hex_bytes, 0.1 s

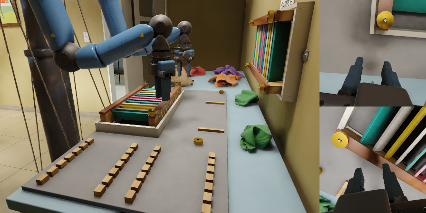R 4 204 710, 0 100 0, -47 0 88, 36. L 122 204 1111, 0 100 0, -92 0 38, 36. Base. Camera 328, -1 32 95, 100 3 0

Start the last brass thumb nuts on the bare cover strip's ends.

7F67D28028048057559D67E47B080D7FF8067729C98007FA7FE
